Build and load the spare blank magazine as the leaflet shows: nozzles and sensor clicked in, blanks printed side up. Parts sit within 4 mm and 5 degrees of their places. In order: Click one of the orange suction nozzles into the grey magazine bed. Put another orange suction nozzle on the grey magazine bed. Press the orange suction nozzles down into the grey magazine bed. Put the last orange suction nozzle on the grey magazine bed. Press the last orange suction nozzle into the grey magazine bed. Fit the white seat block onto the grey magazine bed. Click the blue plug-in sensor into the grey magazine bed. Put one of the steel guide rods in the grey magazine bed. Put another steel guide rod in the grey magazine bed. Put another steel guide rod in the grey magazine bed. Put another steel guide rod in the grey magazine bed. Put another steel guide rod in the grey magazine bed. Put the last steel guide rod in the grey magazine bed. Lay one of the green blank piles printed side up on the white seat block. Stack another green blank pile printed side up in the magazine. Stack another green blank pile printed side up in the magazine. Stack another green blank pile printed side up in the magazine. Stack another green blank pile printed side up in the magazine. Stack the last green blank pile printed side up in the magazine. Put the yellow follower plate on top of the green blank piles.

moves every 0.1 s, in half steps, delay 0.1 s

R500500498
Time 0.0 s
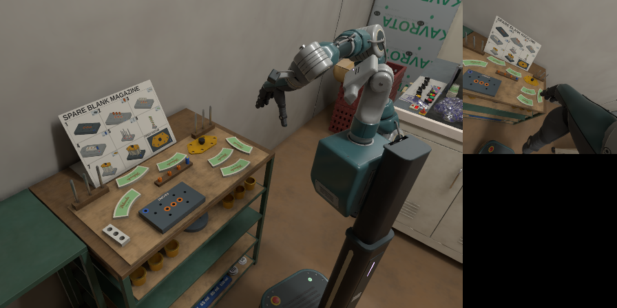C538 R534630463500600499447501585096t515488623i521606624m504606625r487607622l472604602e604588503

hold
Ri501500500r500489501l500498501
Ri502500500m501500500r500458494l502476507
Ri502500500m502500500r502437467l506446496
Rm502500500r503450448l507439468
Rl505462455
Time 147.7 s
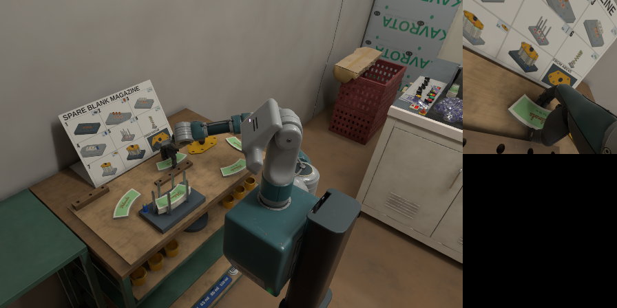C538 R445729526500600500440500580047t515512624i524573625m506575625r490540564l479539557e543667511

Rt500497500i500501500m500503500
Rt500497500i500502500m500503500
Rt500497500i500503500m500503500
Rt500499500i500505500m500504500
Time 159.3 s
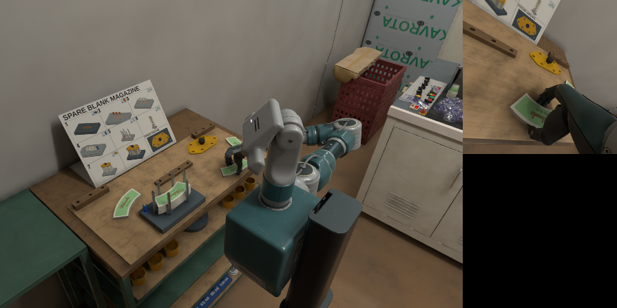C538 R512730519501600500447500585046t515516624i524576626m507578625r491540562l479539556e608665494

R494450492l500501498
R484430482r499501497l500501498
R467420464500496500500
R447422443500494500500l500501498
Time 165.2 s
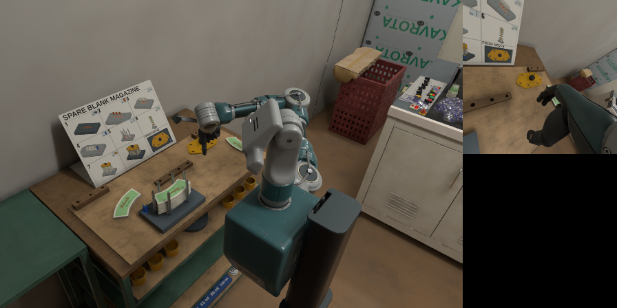C538 R485695511501600500508500600061t515508624i524585625m507585625r490540566l479539559e561648510

R565534609502552500500
R565536609502552500500
R566538607502552500500
R564542607502552500500
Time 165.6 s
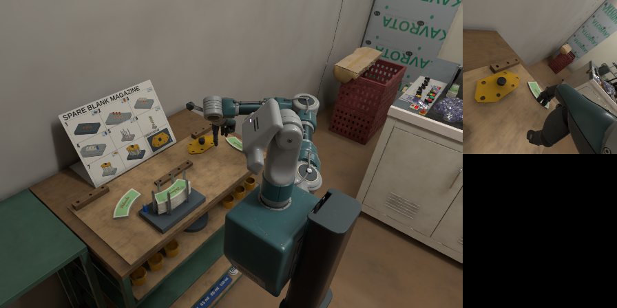C538 R499702535501600499544500590061t515508624i524585625m507585625r490540566l479539559e570653510

R561544602502550500500e504514501
R558544595502546500500
R548540579502538500500
R536540559502530500500
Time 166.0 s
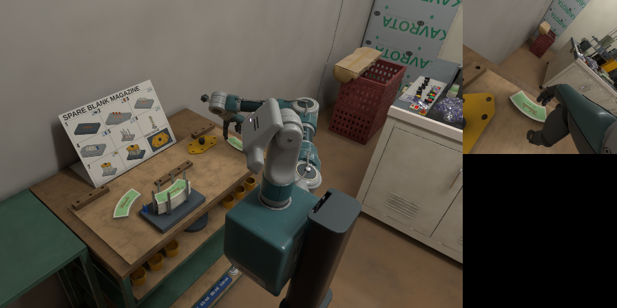C538 R511712557500600499573500569061t515508624i524585625m507585625r490540566l479539559e572657510

R519534533502518500500
R508528512502508500500
R502516500
hold
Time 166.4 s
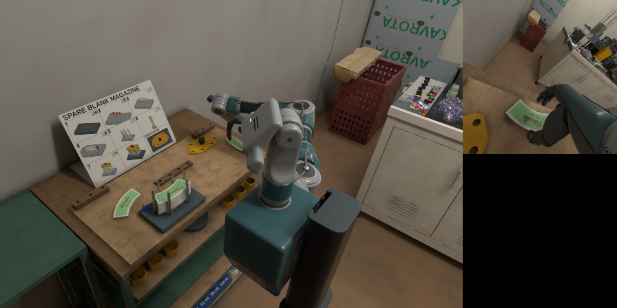C538 R515719564500600500580500560061t515508624i524585625m507585625r490540566l479539559e569659511

hold
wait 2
R501510494
R504522493
R504534493
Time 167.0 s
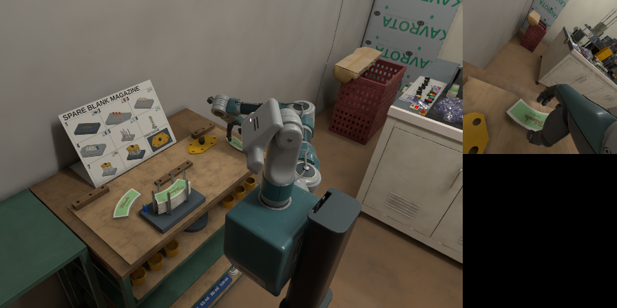C538 R515722563500600500580500560061t515508624i524585625m507585625r490540566l479539559e570661511

R503536495t500504500i500497500m500497500
R501534494t500506500i500495500m500495500
R501526496i500495500m500495500e494504501
R501514496t500505500i500495500m500495500
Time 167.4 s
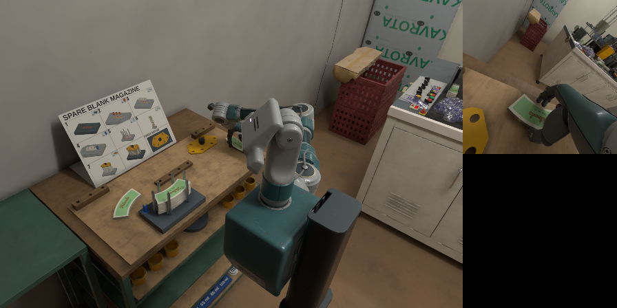C538 R516729563500600500580500560053t515512624i524581625m506581625r490540566l479539559e570663511

Rt500504500i500495500m500495500
Rt500504500i500495500m500499500
Rt500499500i500495500
Rt500504500i500499500m500498499
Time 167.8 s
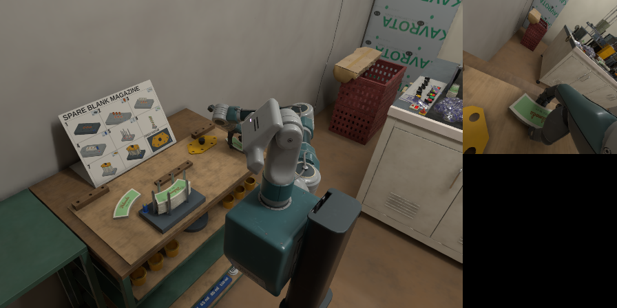C538 R516730563500600500580500560048t515514624i524577626m507579626r490540566l479539559e569662511

Rt500509499i499498499m500495499r500500498l500500498
Rt501513498i499496499m500494498r500500497
Rm499494499l501500497
R498496498t501512499i500494500m499493499r500500497
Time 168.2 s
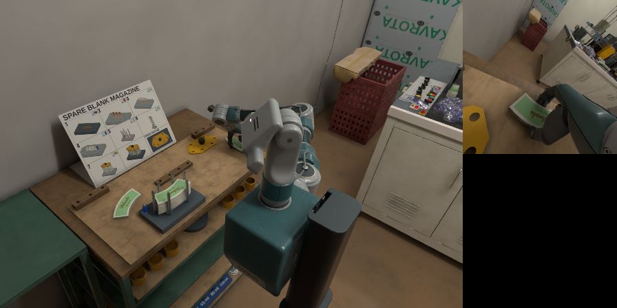C538 R516730563500600500580500560046t515516624i524577625m507578625r490540564l479539557e569662511

R497482493500498500500r500500497l501501498
R491466484500494500500l500500498
R478454460500484500500r500500497l500500498
R465448437500472500500
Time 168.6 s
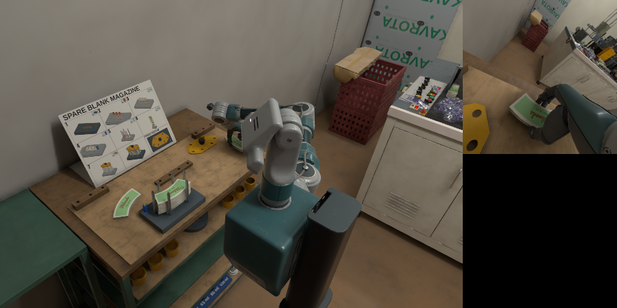C538 R515725561500600500578500562046t516516624i524576626m506578625r491540561l479539555e570662511

R452446415500462500500t500512498r499500497l500501498
R444446403500456500500e507480497
R439448398500452500500e496480499
R439450396500452500500r500501499l500501499e490476500
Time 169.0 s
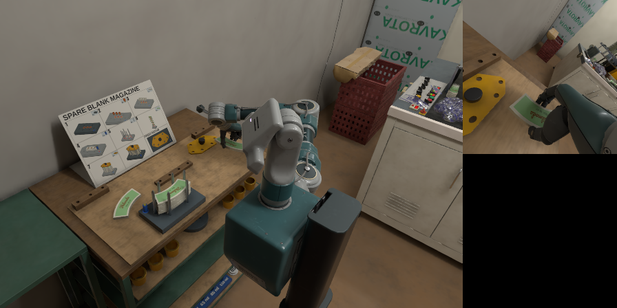C538 R504714543500600500558500582046t515516624i524576626m506578625r490540558l479540553e572658510

R439452396498452500500
R438452394498452500500
R438454392500452500500m500494499r500501499l500501499
R436456393500450500500
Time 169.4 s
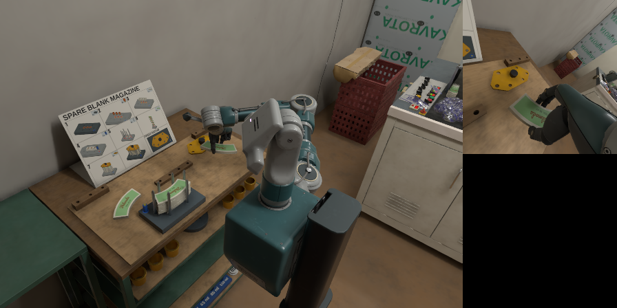C538 R492705521500600500526500597046t515516624i524576626m506578625r490541557l478541552e568654510

R436460393498450500500e452474502
R436462391498450500500i499494499r500502499e447468498
R438462392500450500500e442466495
R438464392500450500500e438468492
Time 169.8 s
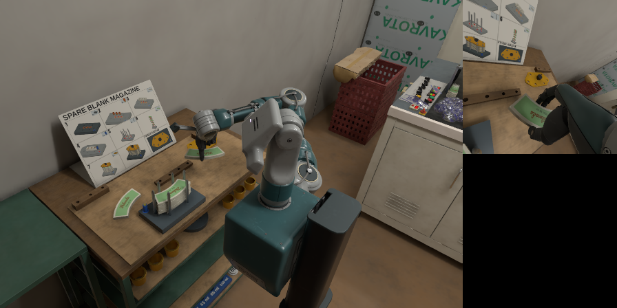C538 R479696499500600500490500599046t515516624i524576626m506578626r490543556l478542551e558648511

R436466391498450502500
R437470389498450500500
R438476396500452500500
R442486403500456500500e434482483
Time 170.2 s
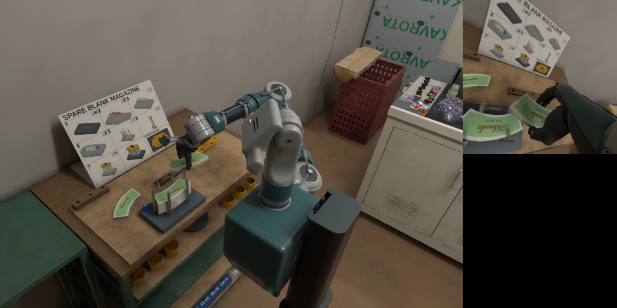C538 R466690477501600500455500589046t515516624i523576626m506578626r490543556l478542551e543642508

R453500418498462502500e446490484
R465510437500470502500
R480522463500484502500
R493526484500494500500
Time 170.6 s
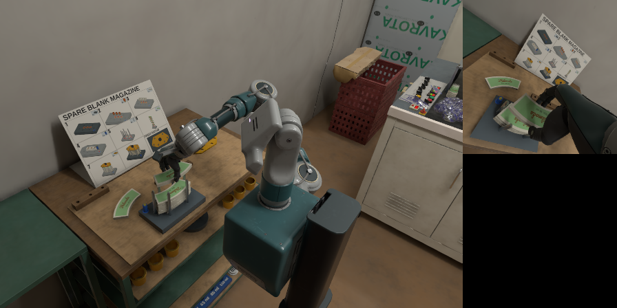C538 R457691461500600501434500575046t515516624i523576626m506578626r490543556l478542551e530639505

R499518496
hold
hold
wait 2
R500508498500498500500
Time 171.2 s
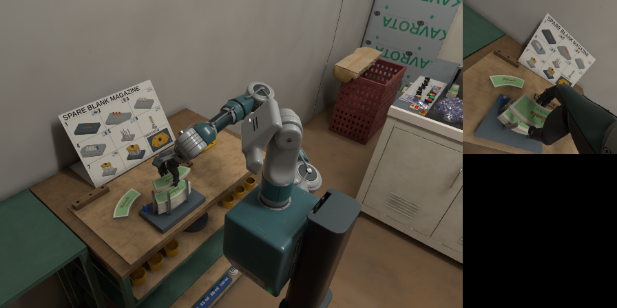C538 R456694460500600500433500574046t515516624i523576626m506578626r490543556l478542551e528641505

R500516498502498500500
R501522496502498500500
R499524496
R499530496
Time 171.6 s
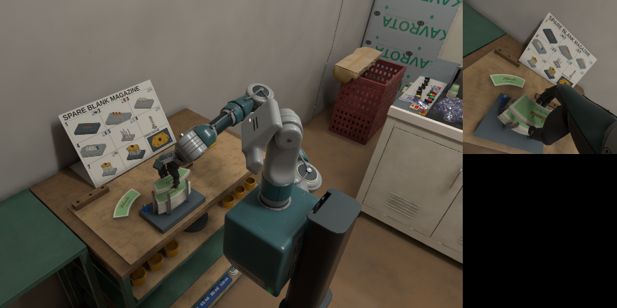C538 R456697461500600501432499574046t515516624i523576626m506578626r490543556l478542551e528643505

R500536498t499512498
R500538498
R500534498
R501524496e500508502
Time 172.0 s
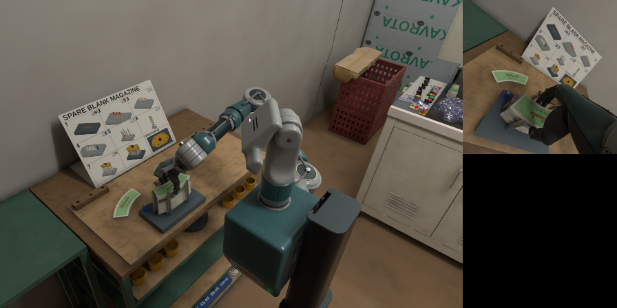C538 R456704461500600501432499573046t514516624i523576626m506578626r490543556l478542551e527647506

R501514496
R501506496
hold
R500500498
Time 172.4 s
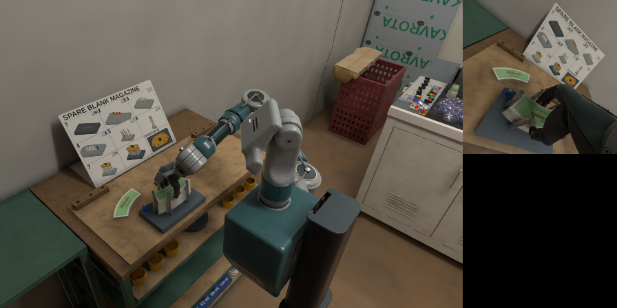C538 R456708460500600501432499573046t514516624i523576626m506578626r490543556l478542551e526648505

hold
Rt501512499i500495499
hold
Rt501509499i500496499m500495499
Rt500503500i500499500m500498500
R498498498t500499500i500501500m500501500
Rt500499500i500501500
Rt500498500i500502500m500502500
Rt500498500i500503500m500503500
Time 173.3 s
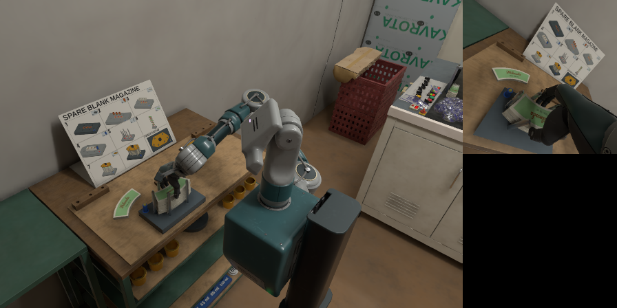C538 R456708461500600501432499574050t514513624i524577625m506580626r490543556l478542551e526648506

R501496496t500496500i500504500m500504500
R501476496t500498500i500505500r500499502l500499501
R498450498t501499500i500503500r500498506l501498505
R490424500500496500500r500498504l500499504
R477416503500490500500t501498500i500502500m500502500r500497504l501499505
